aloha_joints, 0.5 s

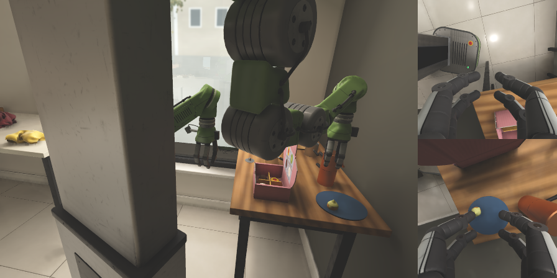R joints 16 -2 72 37 127 137 105, 532 -328 973, 0 -1 -100, 99 12 0, 38, tips 18 -27 147, 18 27 147, -18 27 147, -18 -27 147. L joints -25 -38 55 100 109 161 -37, 323 81 929, 0 0 -100, 99 16 0, 23, tips 18 20 146, 18 -20 146, -18 -20 147, -18 20 147. Torso joints 769. Base. Camera -296 -334 1308, 78 51 -35, 56 -83 3
[-0.442, -0.663, 0.959, 1.752, 1.899, 2.811, -0.647, 0.18, 0.018, 0.020, 0.146, 0.018, -0.020, 0.146, -0.018, -0.020, 0.147, -0.018, 0.020, 0.147, 0.276, -0.027, 1.259, 0.651, 2.224, 2.397, 1.838, 0.30, 0.018, -0.027, 0.147, 0.018, 0.027, 0.147, -0.018, 0.027, 0.147, -0.018, -0.027, 0.147, 0.769, 0.000, 0.000, 0.000]

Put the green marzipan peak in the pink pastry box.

[-0.442, -0.662, 0.959, 1.751, 1.899, 2.810, -0.648, 0.18, 0.018, 0.020, 0.146, 0.018, -0.020, 0.146, -0.018, -0.020, 0.147, -0.018, 0.020, 0.147, 0.383, -0.092, 1.009, 0.805, 2.397, 2.138, 2.002, 0.30, 0.018, -0.027, 0.146, 0.018, 0.027, 0.147, -0.018, 0.027, 0.147, -0.018, -0.027, 0.147, 0.769, 0.000, 0.000, 0.000]
